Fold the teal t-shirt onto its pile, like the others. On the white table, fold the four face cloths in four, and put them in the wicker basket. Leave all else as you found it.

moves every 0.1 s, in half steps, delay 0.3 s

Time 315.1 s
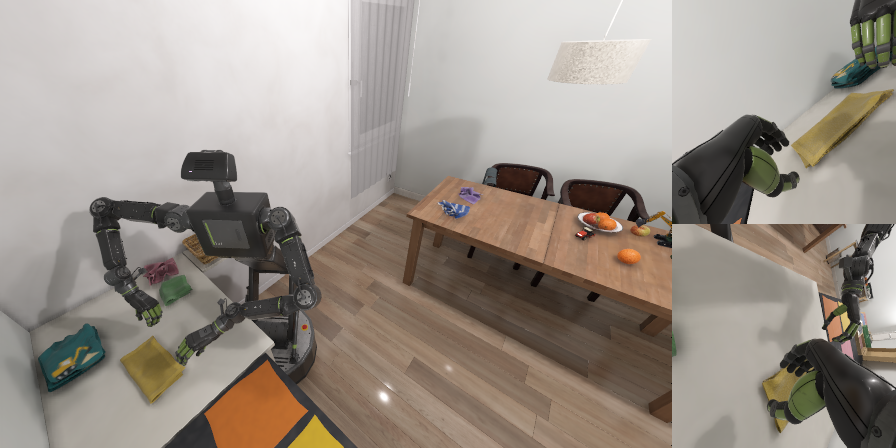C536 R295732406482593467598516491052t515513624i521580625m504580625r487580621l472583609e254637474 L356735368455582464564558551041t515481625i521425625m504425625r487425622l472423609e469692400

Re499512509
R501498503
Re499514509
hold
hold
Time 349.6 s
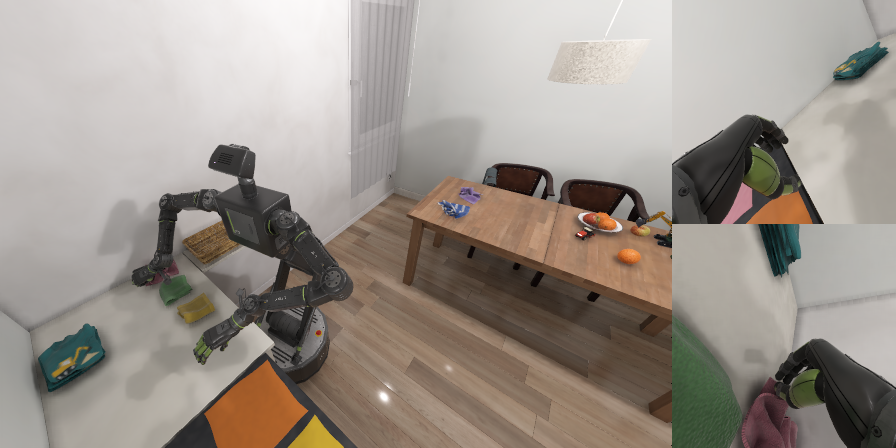C536 R245745468452578540427489432001t515540624i521555625m504556625r488554622l472555610e283662527 L387712360465591477576542550051t515486625i521420625m504420626r487419622l472418610e497657384

Rt500504501m500495500
Rt500505500i500494499m500495500
Rt500506498m500498499
Rt501517494i499489496m500494497
Rt502525490i498486494m501493496
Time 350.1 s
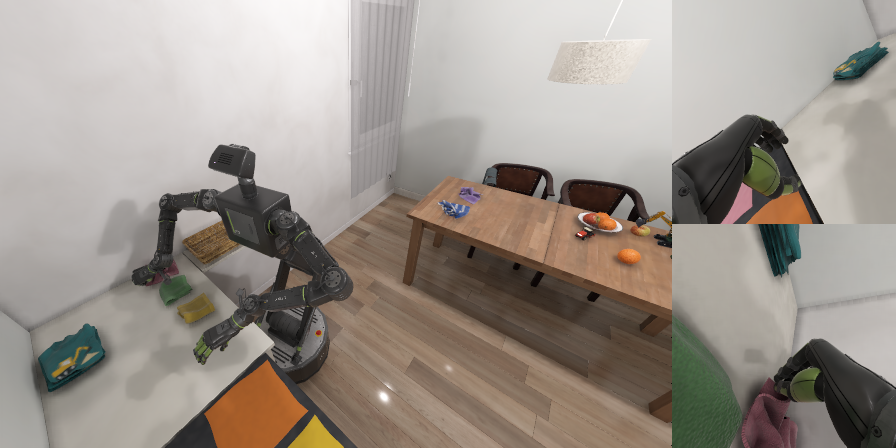C536 R245745468452578540427489432000t515541626i521552626m504550626r488547622l472549609e283662527 L387712360465591477576542550051t515486625i521420625m504420626r487419622l472418610e497657384

Rt503527490i498485494m501492497
Rm501493497
hold
hold
Rt505526489
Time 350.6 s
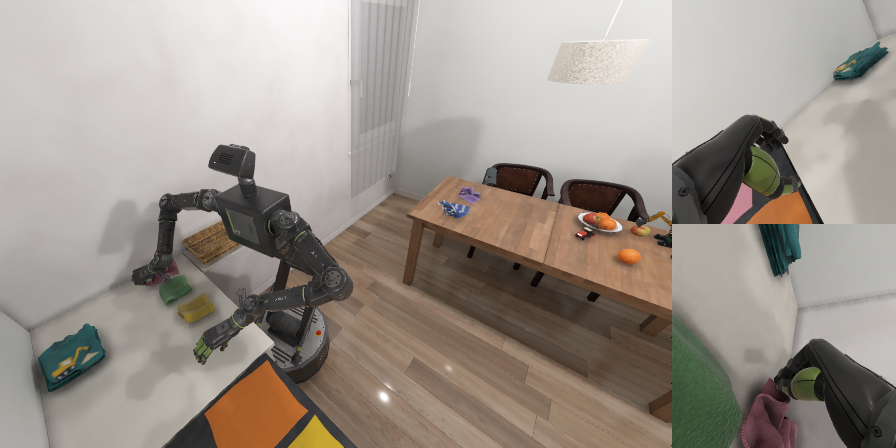C536 R245745468452578540427489432000t513543625i518551626m504548626r488547622l472549609e283662527 L387712360465591477576542550051t515486625i521420625m504420626r487419622l472418610e497657384

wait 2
R500498500t504523491i502486494m501495496r500501500l500501501
R499496497t503514495i503491497m500499498r500503500l500503501
R498496496t502492499i501508500m500510500r499515500l500514501
R496496495t501497499i497510502m500504499r500506500l500507500
Rt501485499i499515500m500511500r500514500l501513500
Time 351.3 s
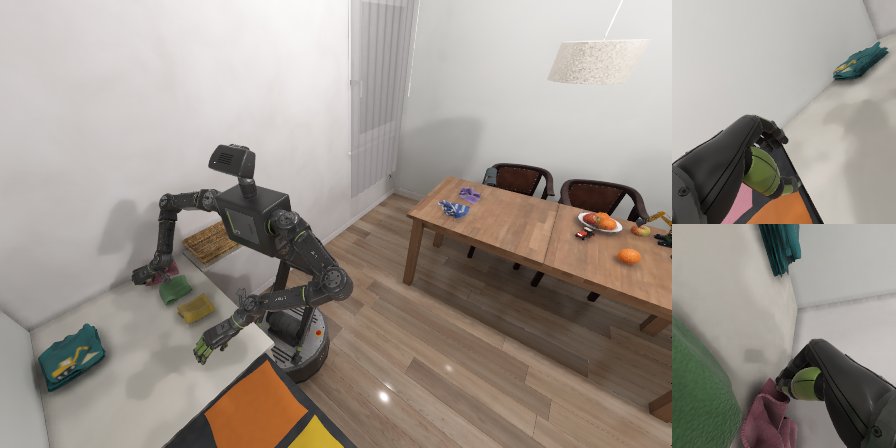C536 R245745468452578540427489432000t513543625i520550625m504548626r488547622l472549609e283662527 L387712360465591477576542550051t515486625i521420625m504420626r487419622l472418610e497657384

R498496499t501484500i500516500m500514500r501513500l501509499
Ri500512499m500514500l500507500
R500498500m500509500l500507499
Rr500502500l500505500
hold
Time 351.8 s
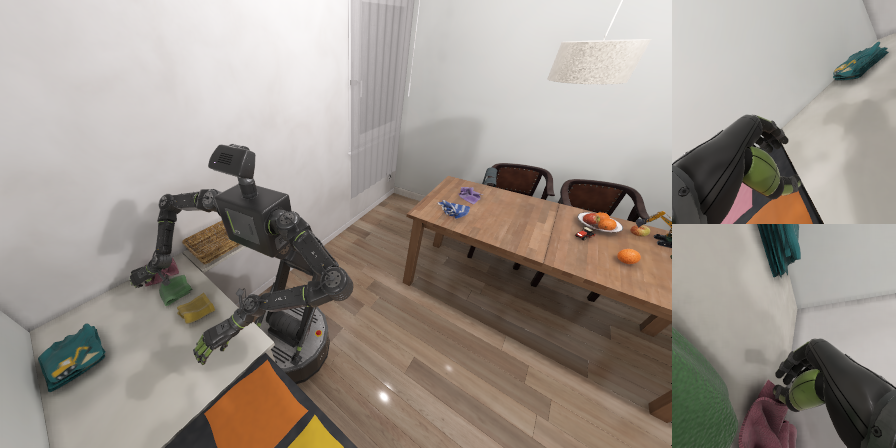C536 R244744467452578540427489432014t515532624i522563626m504560625r487563622l472564610e283662527 L387712360465591477576542550051t515486625i521420625m504420626r487419622l472418610e497657384

hold
hold
R501500498505504496500
R499504497508510491500
R495504497511516485500
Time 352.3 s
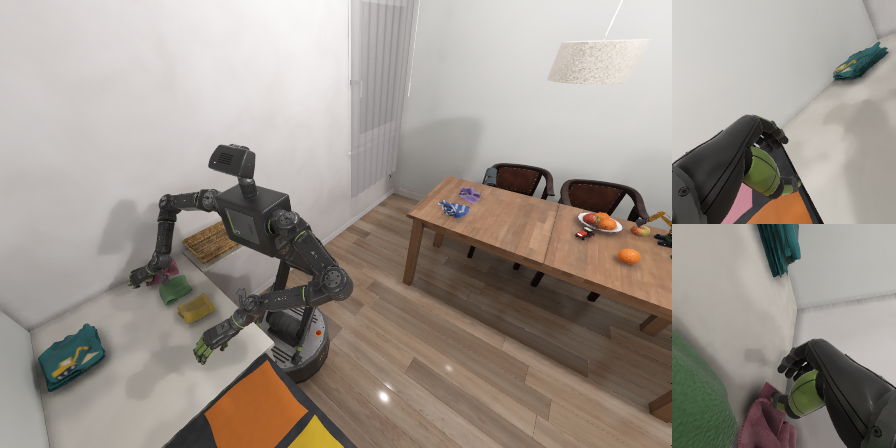C536 R244744467452578540427489432029t515525624i521569625m504569625r488569622l472571609e283662527 L387712360465591477576542550051t515486625i521420625m504420626r487419622l472418610e497657384

R493502500516520481500
R496502500518522478500
R496502500518522478500
R495504501517522480500
R495504501517520480500
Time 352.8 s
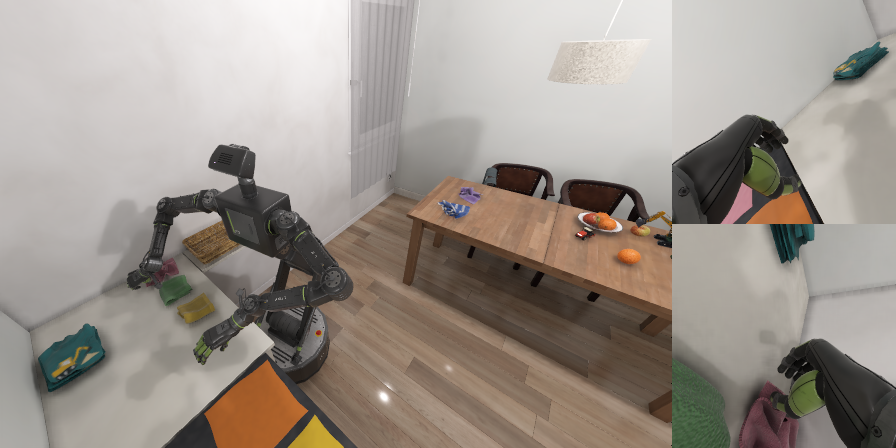C536 R243746467467578553419505442030t515525624i521569625m504569625r488569622l472571609e282664522 L387712360465591477576542550051t515486625i521420625m504420626r487419622l472418610e497657384

R497502501513518482500
R499500502511514485500
R499500502509512489500e499504474
R499500502507508492500
hold
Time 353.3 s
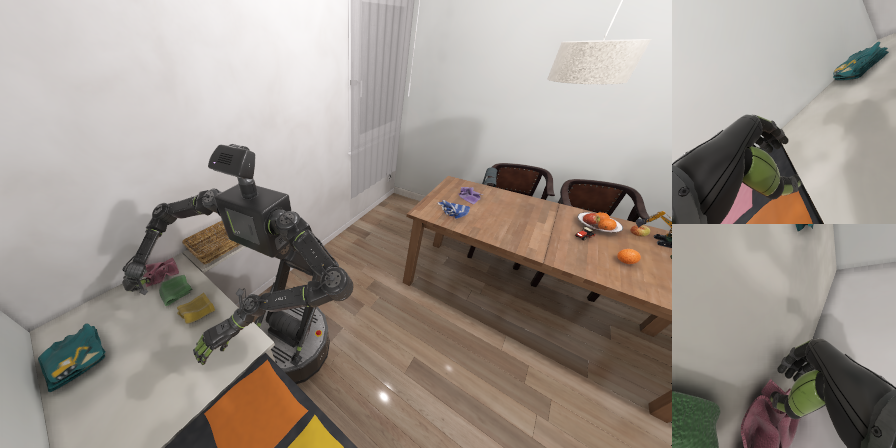C536 R243747468493574567413528460030t515525624i521569625m504569625r488569622l472571609e281668513 L387712360465591477576542550051t515486625i521420625m504420626r487419622l472418610e497657384

R501498503501502498500
hold
hold
hold
R504496500t500503500i500497500m500498500r500498500l500498500
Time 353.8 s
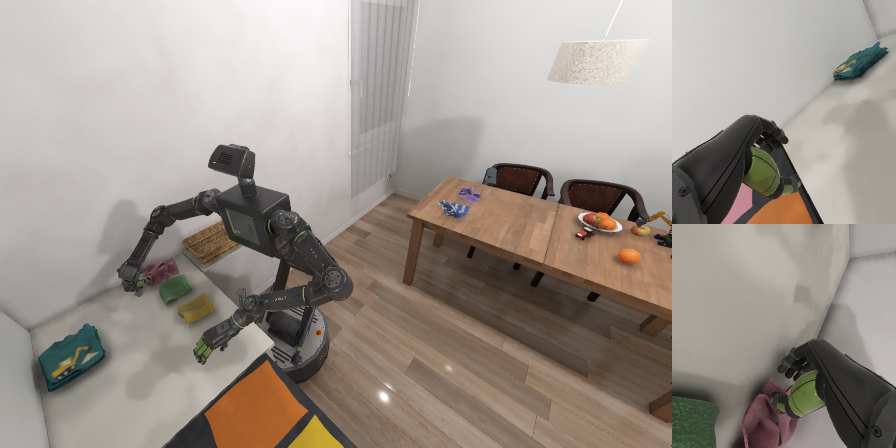C536 R242748468501571571413535466030t515525624i521569625m504569625r488569622l472571609e281668508 L388712360465591477576542550051t515486625i521420625m504420626r487419622l472418610e497657384

Rt500505499i499499500m500499500r500495500l500495500
R505496503t500505500i500497500m500496500l500496500
R504496505i500496500m500495500r500495500l500495500
R505496503
R505496503t500503500i500496500m500495500r500495500l500495500
R505496503t499503500i500496500m500496500
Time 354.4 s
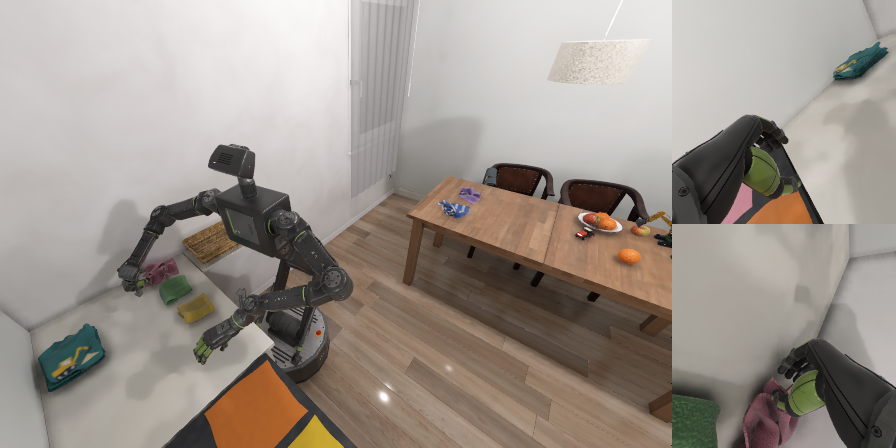C536 R243747468501571571413535466024t515529624i521567625m504567625r488565622l472567609e281668509 L388712360465591477576542550051t515486625i521420625m504420626r487419622l472418610e497657384

R505496503t499503500i500496500m500495500r500495500l500496500
R506496501t500503500i500496500m500496500
R506496501t500504500i500496500m500495500r500494500l500494500
R505496503t500504500i500496500m500495500r500494500l500494500
R505496503t500504500i500496500m500495500r500494500l501494500
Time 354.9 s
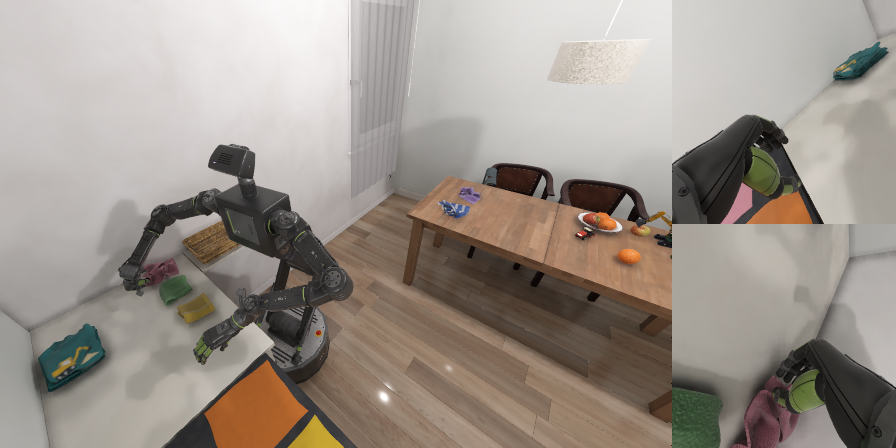C536 R244747469501571571413535466013t515532624i521561625m504560625r488559622l472561609e281668510 L387712360465591477576542550051t515486625i521420625m504420626r487419622l472418610e497657384

Rt500504500i500496500m500495500r500494499l501494500
Rt500504500i500495500m500495500r500494499l500494500
Rt500505500i500495500m500494500
Rt500506499i500494499r500498500
Rt500503499i500493498
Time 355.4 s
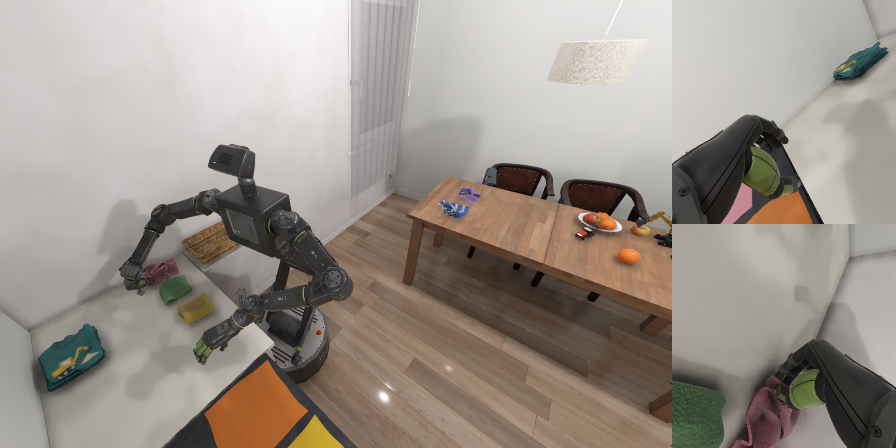C536 R245747469501571571413535466002t515537624i521555625m504553626r488551622l472553610e281668510 L387712360465591477576542550051t515486625i521420625m504420626r487419622l472418610e497657384

Rt501510497i499495498m500496497
Rt501518494i499492497m501493496
Rt502526490i498489495m501492495
R502496501t503526490i498487495
R500488500495496501500
R497478498488492500500m500491495
R494468499484490500500
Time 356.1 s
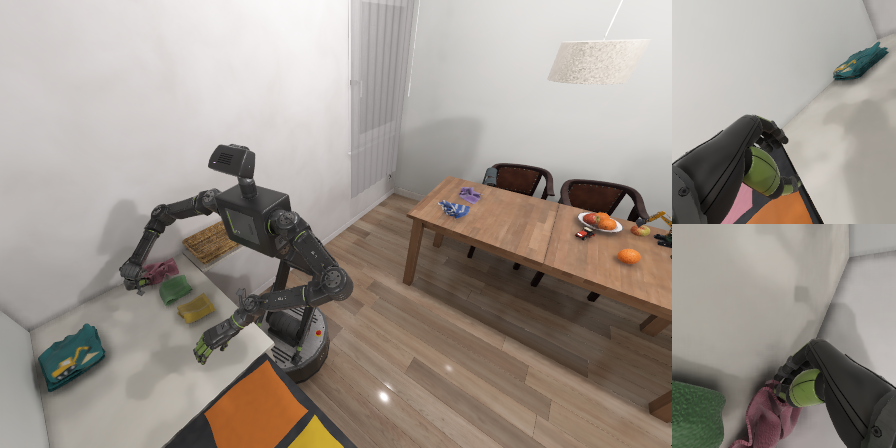C536 R245747469501571571413535466000t515537625i522552626m504551627r488547621l472549609e281668510 L387712360465591477576542550051t515486625i521420625m504420626r487419622l472418610e497657384

R493460496479486500500
R493456496476484498500
R490454497476484498500i500486494m502492496
R490456497478484499500
R491458495478484499500
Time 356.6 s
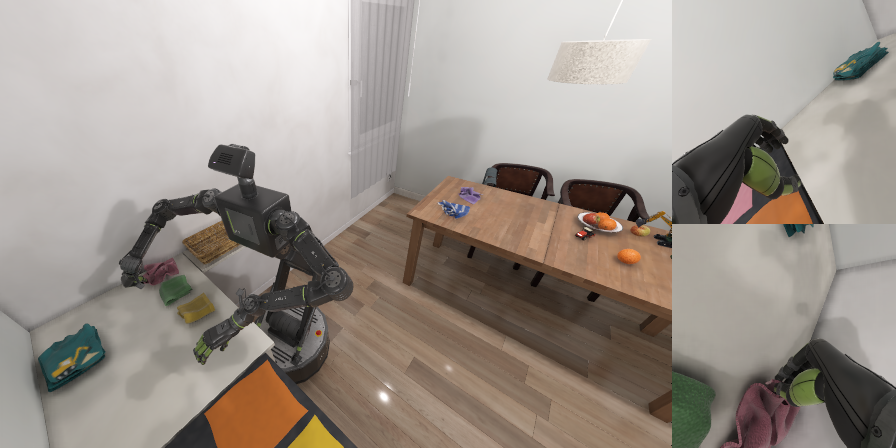C536 R243741468495578562416530455000t515539625i520553626m502550626r488547621l472549609e281663517 L387712360465591477576542550051t515486625i521420625m504420626r487419622l472418610e497657384

R495466497480486498500
R496474500485490498500
R497484501
hold
hold
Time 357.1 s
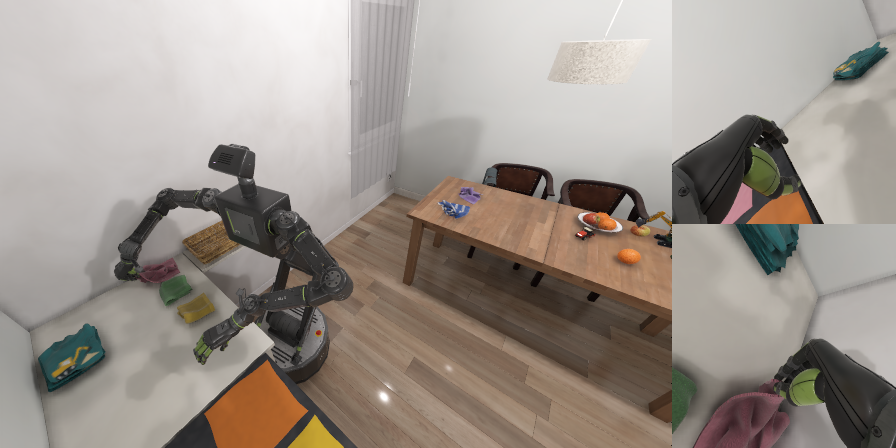C536 R240731466489589544424521438000t516540625i521553626m503549626r488547621l472549609e283654529 L387712360465591477576542550051t515486625i521420625m504420626r487419622l472418610e497657384

hold
hold
hold
R498486496494496499500 L499498502503500502500
R489472491488492497500 L495498501510500503500
R480454486480488495500 L489496498518502506500
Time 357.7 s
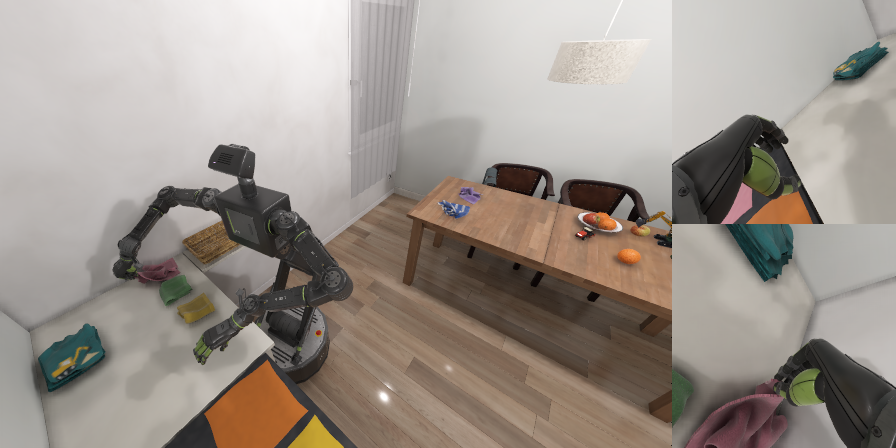C536 R240729466489591541425519436000t516540625i521553626m503549626r488547621l472549609e283653531 L387712360465591477576542550051t515486625i521420625m504420626r487419622l472418610e497657384

R476444481473486494500 L487498499521502508500
R473438479472484493500 L484498500523502509500
R473440479472484493500t502523490 L484498500523502509500i500501500m500501500r500501500
R473440479472484493500 L485498498524502507500
R473440479471484495500 L484500500524502507500t500498500l501501500
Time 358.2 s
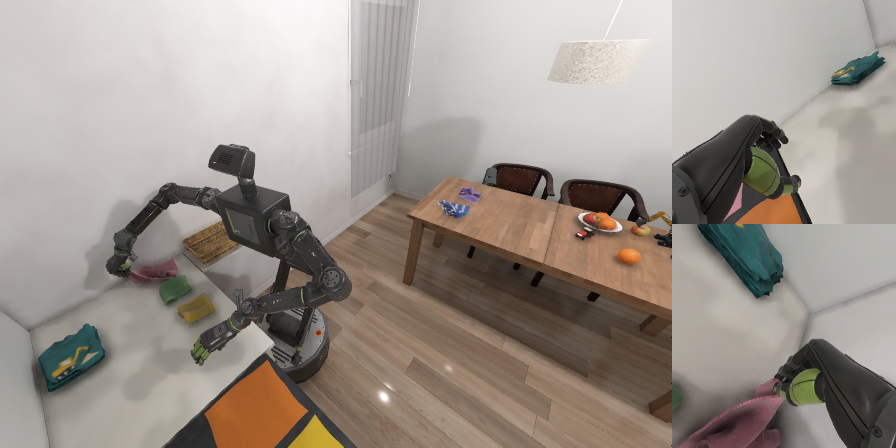C536 R236722462489596527431513428000t516540625i521553626m503549626r488547621l472549609e284650535 L385712360461591487575539554051t515486625i521420625m504420626r487419622l472418610e496656383

R473438479471484495500 L484498500521502508500t500499500
R474438478473484494500 L484498500521502508500t500499500i500501500
R483436474475486495500 L484498500524502507500
R492432470479490497500 L484500500524500507500
R498432471480492498500 L484500500523500509500
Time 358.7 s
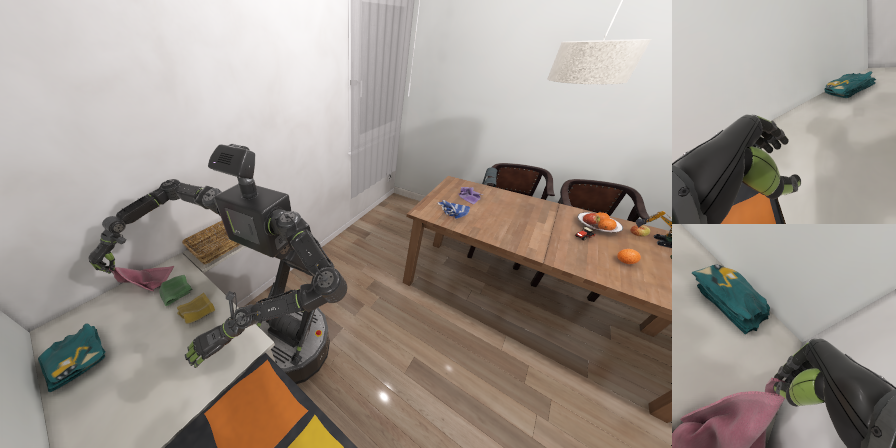C536 R228706455494600500443496418000t516540625i521553626m503549626r488547621l472549609e286647538 L380712361455589508573532560049t515485625i521421625m504421626r487420622l473418610e492654380

R499432469480492498500 L486500501523502509500t500499500i500501500m500501500r500501500
R497432468479494497500 L486498501523502509500i500501500
R497432468480494495500 L485500498522502506500l500501500
R499434469481494496500 L485500498522502506500
R507438467483494497500 L485498498523502509500r500501500
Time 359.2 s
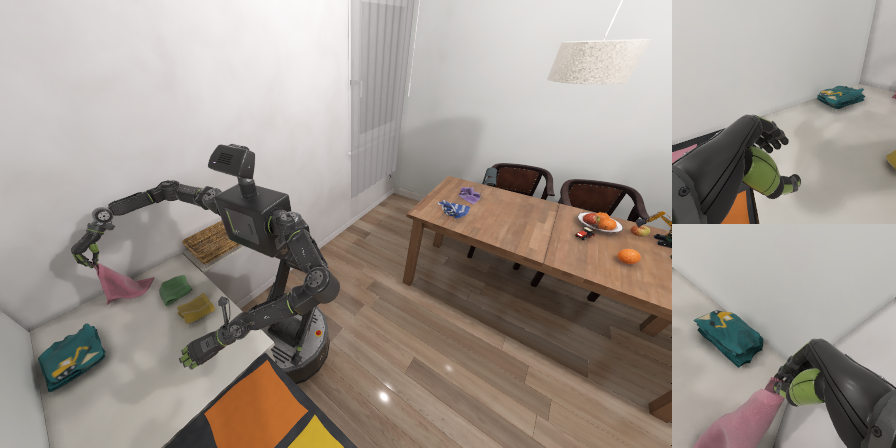C536 R225689447498598479451481415000t516540625i521553626m503549626r488547621l472549609e285647536 L374712361449582527572523565049t515485625i521422625m504421626r487420622l473419610e485649376

R528448463486498496500 L486500501523502509500
R546460460489500496500 L486500501524502507500t500499500i500501500m500501500e459488490
R556464459490500497500 L486502501524502507500i500501500e466502492
R556464459491502495500 L486502501522502506500l500501500e472510493
R555466458490502494500 L485502503521498508500e482522494
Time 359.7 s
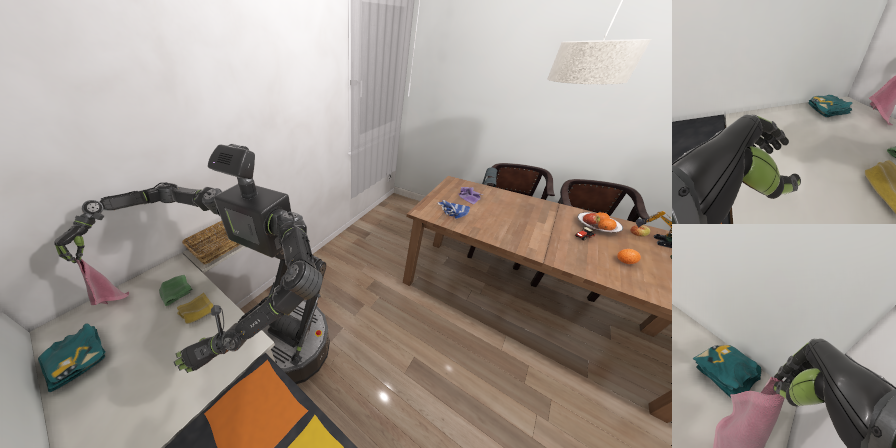C536 R226673437503593464454469417000t516540624i521553626m503549626r488547621l472549609e283648532 L369712362445571544572514567047t516485625i521422625m504422626r487421622l473420610e473638372

R555466458490502494500 L485502503519494511500r500501500e495532497
R555466458490500494500e494496487 L484500504514490512500e514550499
R555466458491500495500e495494485 L486500504511486513500t499499500i500501500m500501500e526562503
R555464458491502495500 L487500502510484515500i500501500e527566509
R557468457491502495500 L486502504510484515500l500501500
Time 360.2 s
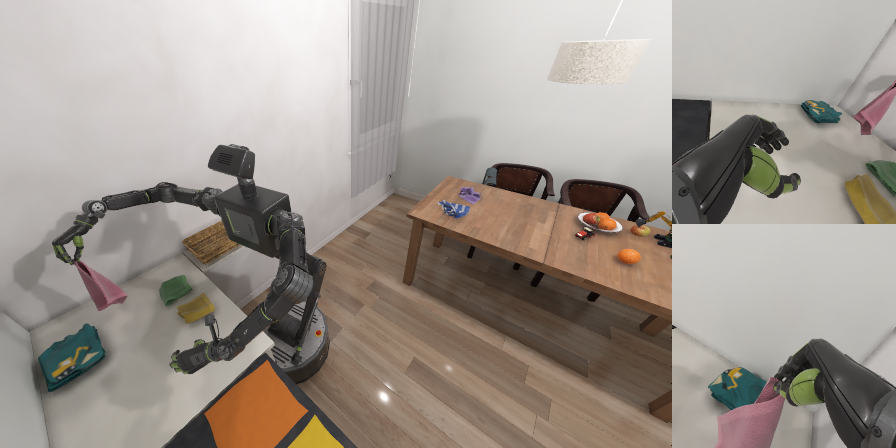C536 R240664425507589456451464420000t516541624i521553626m503549626r488547621l472549609e283648531 L364712362440556557571506570046t516484625i521423626m504422626r487422622l473420610e467642370

R559474458492500498500 L486498504510482515500
R559484458494500499500 L486500504510482515500r500501500
R562490457 L486502504510482515500
R565494457497502501500 L484500504510484515500t500499500m500501500
R566496455 L484500504513484514500
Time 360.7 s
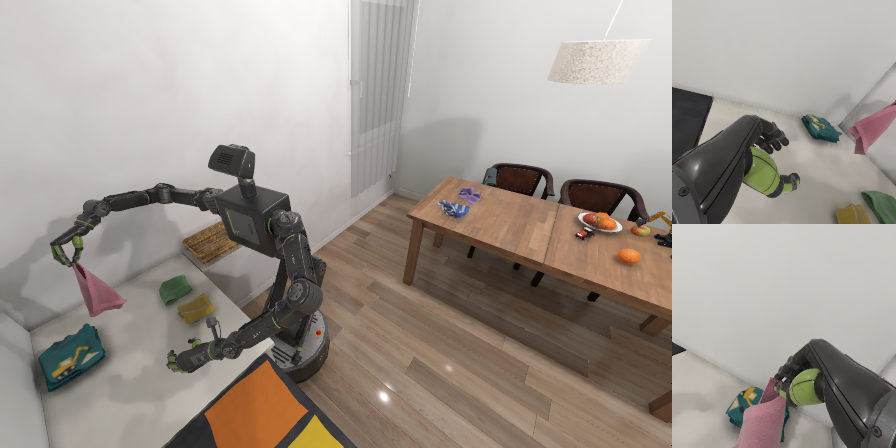C536 R255656413510585449449460424000t516541624i521553626m503549626r488547621l472549609e281648527 L359712363426542552560507580044t515483625i521424626m504423625r487422622l473421610e474659373

R563496456497500501500 L484500504512484516500i500501500l500501500
R562494457497500501500 L484500504510484515500e502604557
R560496461 L484498504508484514500
R560496461497502501500e493500452 L485500505511484513500
R561496459 L486500504510482515500t500499500r500501500
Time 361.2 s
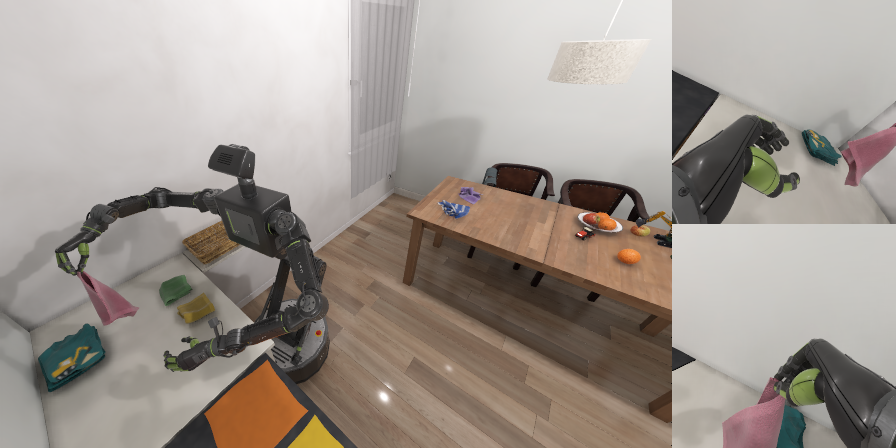C536 R271655401509584447449458425000t516541624i521553626m503549626r488547621l472549609e279649518 L354713364414526544547505588043t515482625i521424626m504424625r487423622l473421610e477680380

R553496464499500502500 L489500503509484512500
R539496472499500502500 L493500500507488508500
R524496486 L496496500503494506500
R511498497
hold
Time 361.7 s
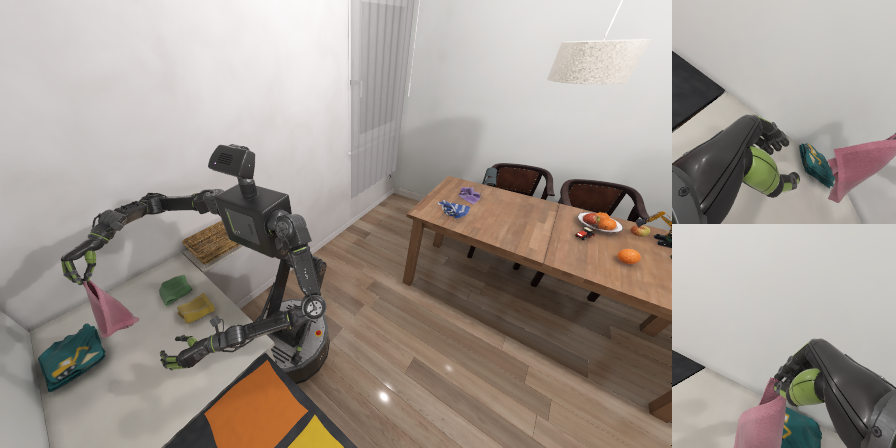C536 R286655390508583445448457426000t516541624i521553626m503549626r488547621l472549609e278650506 L349713365407512533534501594042t515482625i521425626m504424625r487424622l473422610e472708402

R502498501
hold
hold
hold
hold
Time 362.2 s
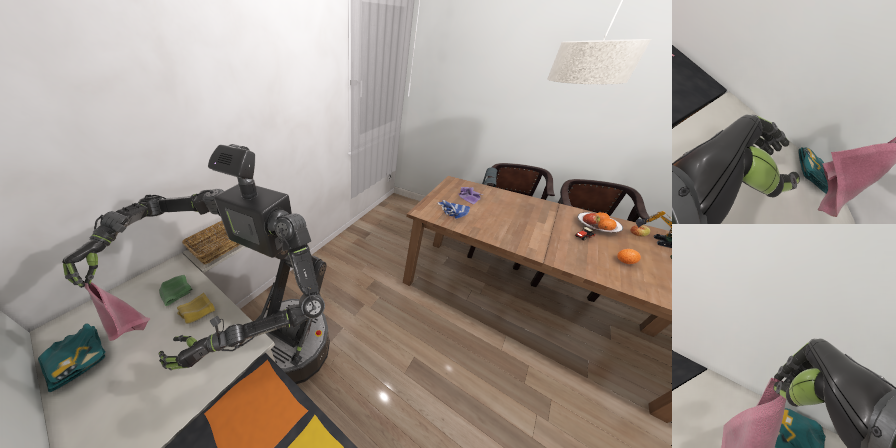C536 R289655388508583445448456426000t516541624i521553626m503549626r488547621l472549609e278650503 L348713364405509531531500595042t515482625i521425626m504424625r487424622l473422610e470710405

hold
hold
hold
hold
hold
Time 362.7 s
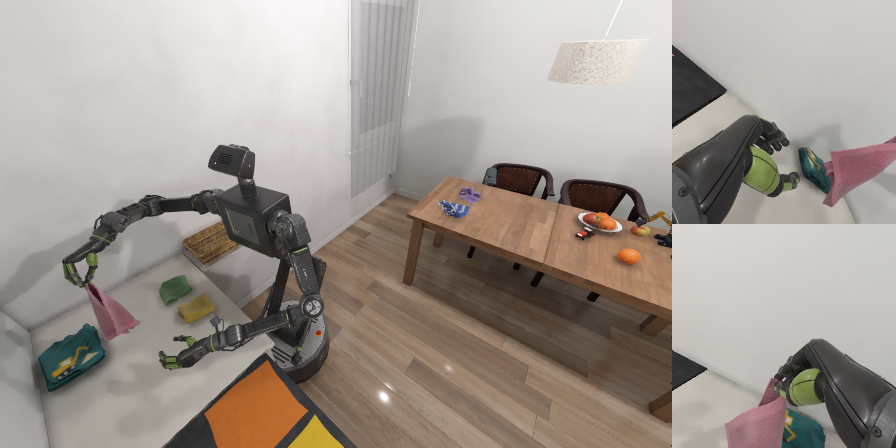C536 R288655388508583445448456426000t516541624i521553626m503549626r488547621l472549609e278650503 L348713364405509531531500595042t515482625i521425626m504424625r487424622l473422610e470710405

hold
hold
hold
hold
hold
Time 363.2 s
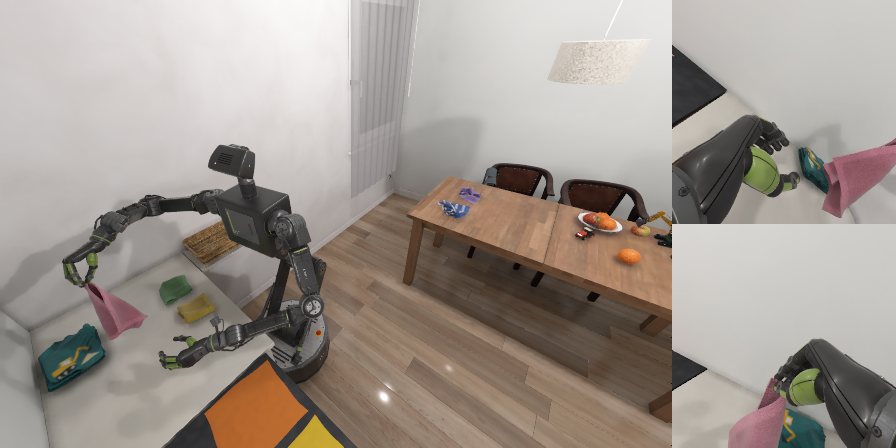C536 R288655388508583445448456426000t516541624i521553626m503549626r488547621l472549609e278650503 L348713364405509531531500595042t515482625i521425625m504424625r487424622l473422610e470710405

hold
hold
hold
hold
hold
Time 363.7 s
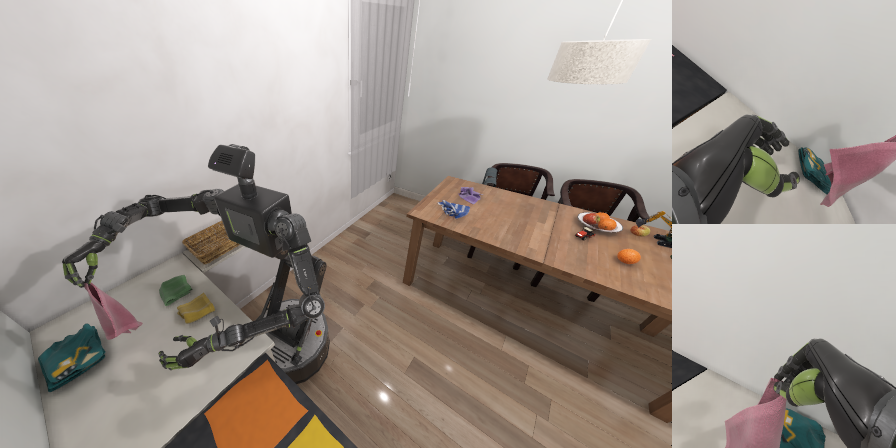C536 R288655388508583445448456426000t516541624i521553626m503549626r488547621l472549609e278650503 L348713364405509531531500595042t515482625i521425625m504424625r487424622l473422610e470710405

hold
hold
hold
hold
hold
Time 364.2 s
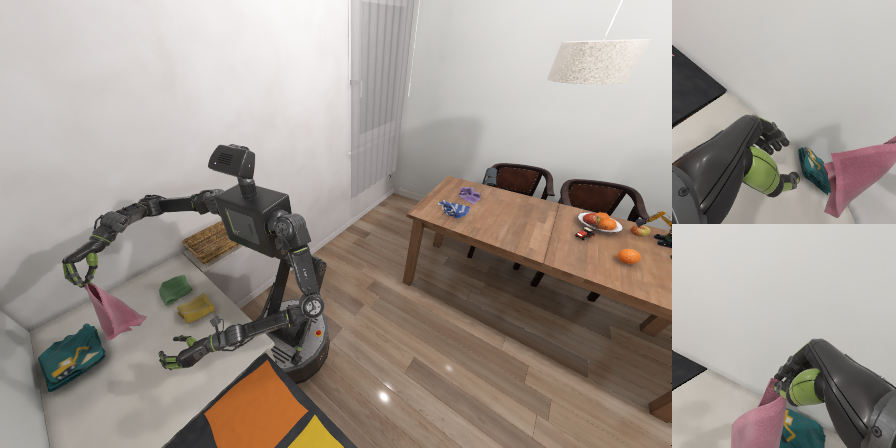C536 R288655388508583445448456426000t516541624i521553626m503549626r488547621l472549609e278650503 L348713364405509531531500595042t515482625i521425626m504424625r487424622l473422610e470710405

hold
hold
hold
hold
hold
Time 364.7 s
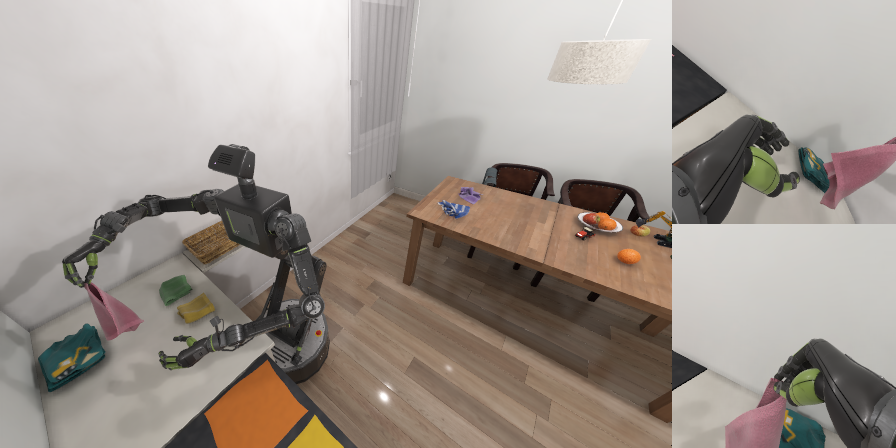C536 R288655388508583445448456426000t516541624i521553626m503549626r488547621l472549609e278650503 L348713364405509531531500595042t515482625i521425625m504424625r487424622l473422610e470710405

hold
hold
hold
hold
hold
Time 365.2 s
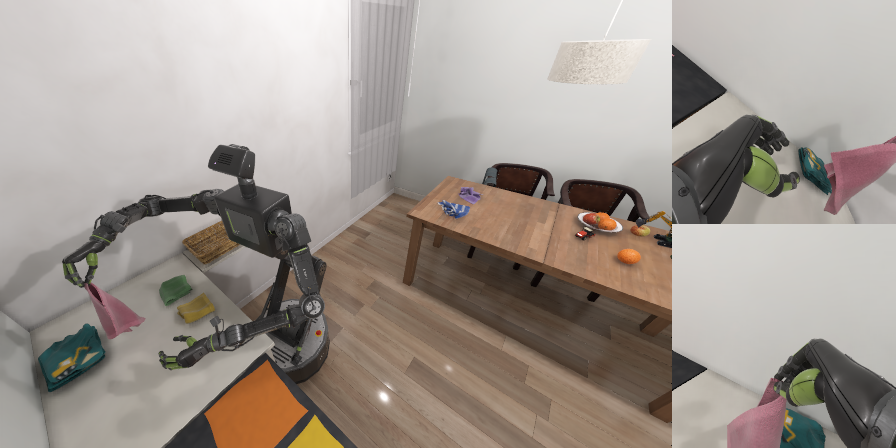C536 R288655388508583445448456426000t516541624i521553626m503549626r488547621l472549609e278650503 L348713364405509531531500595042t515482625i521425626m504424625r487424622l473422610e470710405

hold
hold
hold
hold
hold
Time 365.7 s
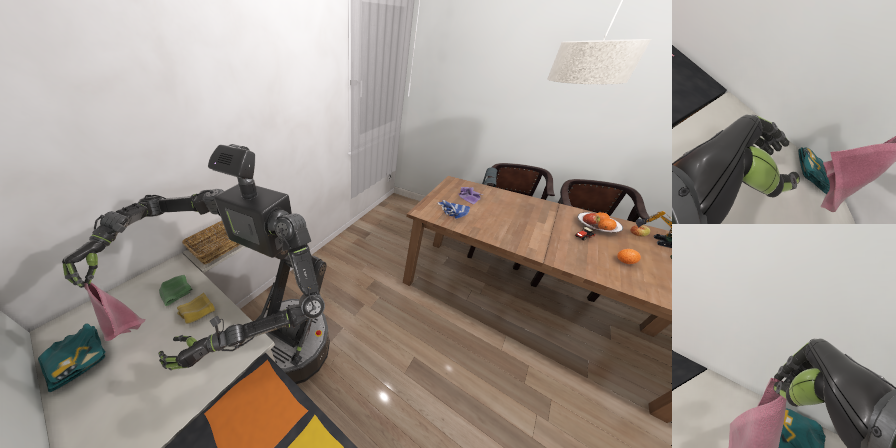C536 R288655388508583445448456426000t516541624i521553626m503549626r488547621l472549609e278650503 L348713364405509531531500595042t515482625i521425626m504424625r487424622l473422610e470710405

hold
hold
hold
hold
hold
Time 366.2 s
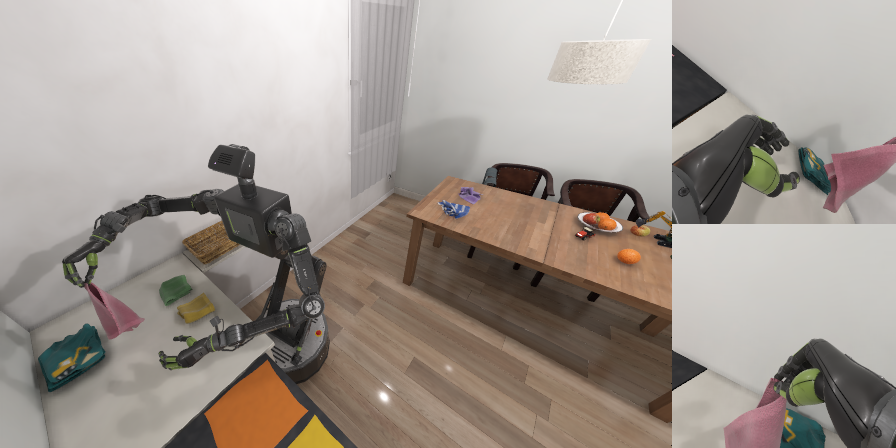C536 R288655388508583445448456426000t516541624i521553626m503549626r488547621l472549609e278650503 L348713364405509531531500595042t515482625i521425626m504424625r487424622l473422610e470710405

hold
hold
hold
hold
hold
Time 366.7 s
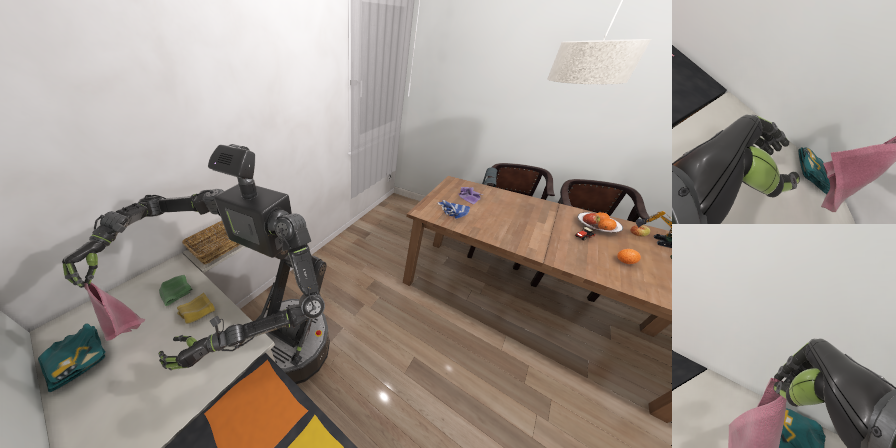C536 R288655388508583445448456426000t516541624i521553626m503549626r488547621l472549609e278650503 L348713364405509531531500595042t515482625i521425626m504424625r487424622l473422610e470710405

hold
hold
hold
hold
hold
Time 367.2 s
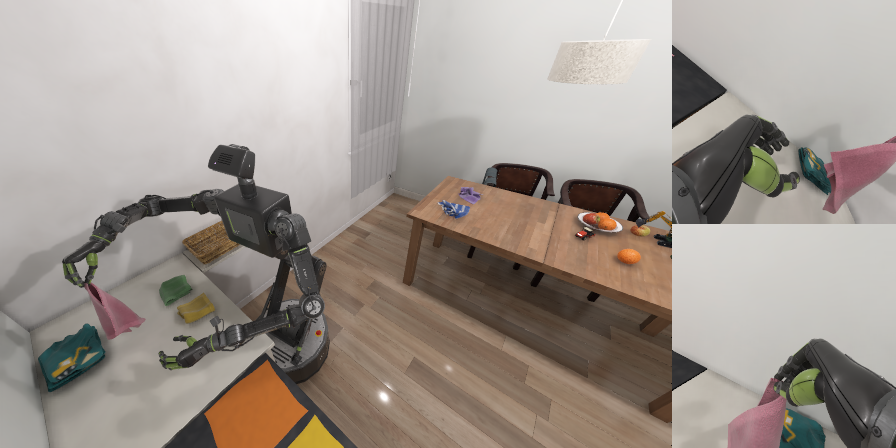C536 R288655388508583445448456426000t516541624i521553626m503549626r488547621l472549609e278650503 L348713364405509531531500595042t515482625i521425625m504424625r487424622l473422610e470710405

hold
hold
hold
hold
hold
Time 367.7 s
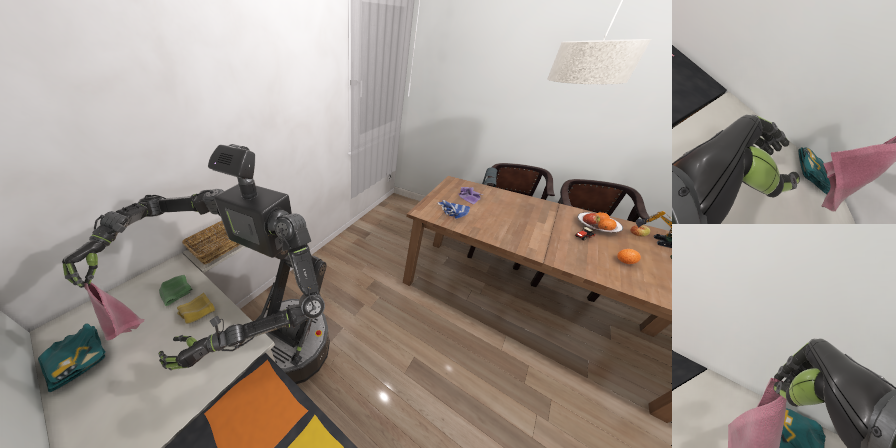C536 R288655388508583445448456426000t516541624i521553626m503549626r488547621l472549609e278650503 L348713364405509531531500595042t515482625i521425626m504424625r487424622l473422610e470710405

hold
R505496503500498500500 L498496503500502500500
R508496507500496500500 L492494507500506500500m500501500
R509496508499492502500 L482490511502510501500
R511498509499490502500 L482490511500512500500
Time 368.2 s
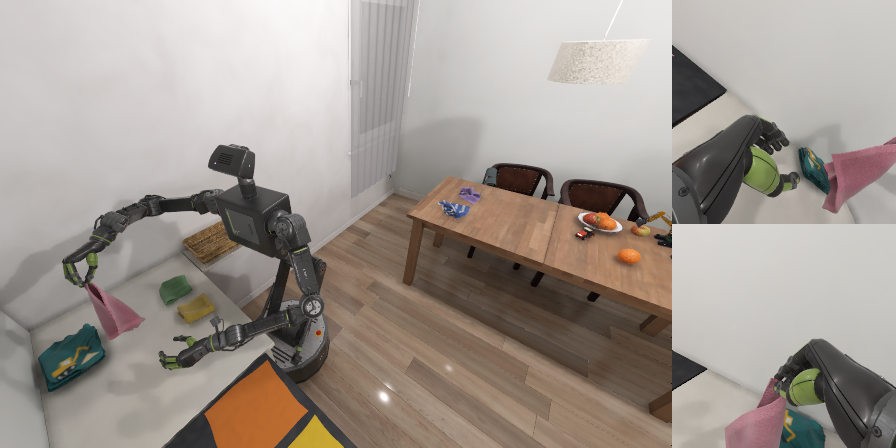C536 R289655388508583445448456426000t516541624i521553626m503549626r488547621l472549609e278650503 L348713365405509531531500595042t515482625i521425625m504424625r487424622l473422610e470710405

R513498510500488500500 L480488511500514500500
R513498510500488500500 L482490511500514500500t500499500i500501500r500501500l500501500
R512496511500488500500 L482490511500514500500
R512496511500488500500 L481490512500514500500
R513496510498488499500 L479488513500514500500
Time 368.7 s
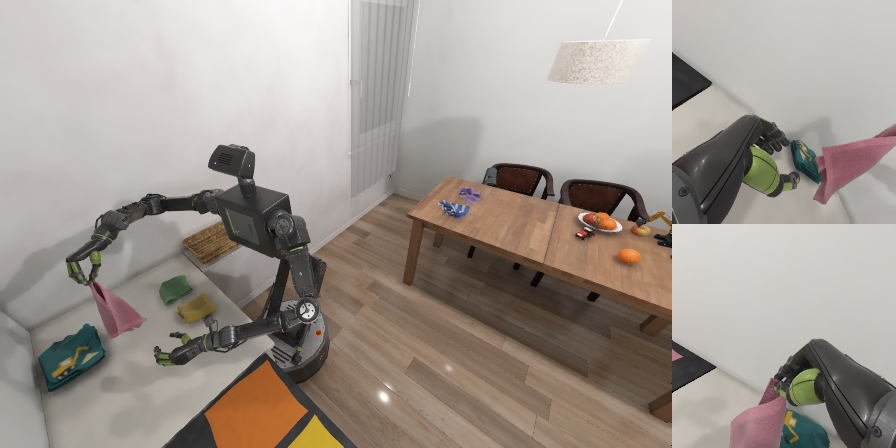C536 R291655390512583446455456422000t516541624i521553626m503549626r488547621l472549609e278650506 L343710367409509541541500591041t515482625i521425625m504425625r487424622l473422610e469699392

R513498510498488499500 L479490513500514500500m500501500l500501500
R512498511500488500500 L480490511500514500500
R512498511500490500500 L481488512500516500500t500498500i500501500r500501500
R513496510500490500500 L480488514500516500500t500499500
R516496509500488500500 L479488513500514500500
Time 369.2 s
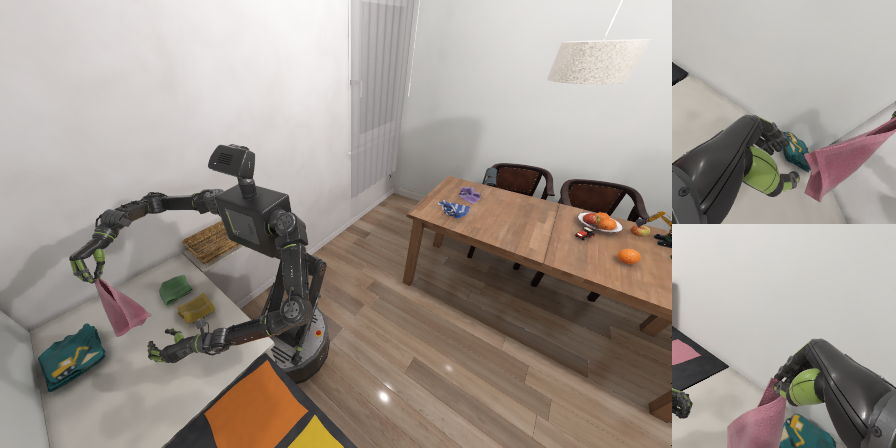C536 R294655393518583447464456418000t516541624i521553626m503549626r488547621l472549609e278650509 L337708370415508552552500585040t515481625i521426625m504426625r487425622l472423610e463684379

R515498511500488500500 L479490513500514500500
R513498510500488500500 L480490511500514500500m500501500
R513498510500488500500 L479488513500514500500
R513498510500488500500 L479488513500514500500
R511498509500492500500 L485490510500512500500
